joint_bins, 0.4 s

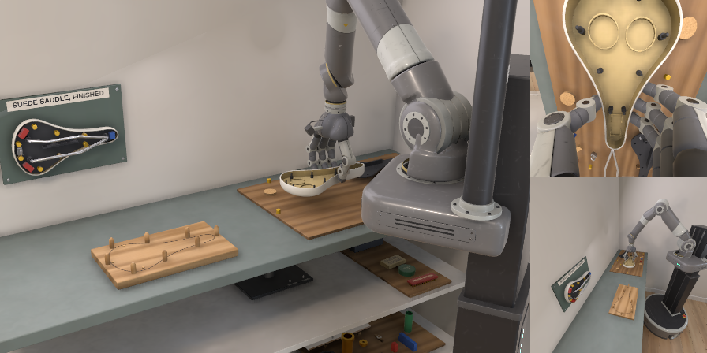R joints 26 38 -24 110 14 42 -45, 421 -364 97, 0 0 -100, 86 -51 0, 51, tips 0 -39 175, 30 46 178, 0 35 178, -30 30 178. Torso joints 862. Base. Camera -241 1350 803, 42 -83 -37, -89 -46 -1

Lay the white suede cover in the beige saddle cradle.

128 127 127 128 127 129 128 61 128 128 128 128 128 128 128 128 128 128 128 128 128 128 128 128
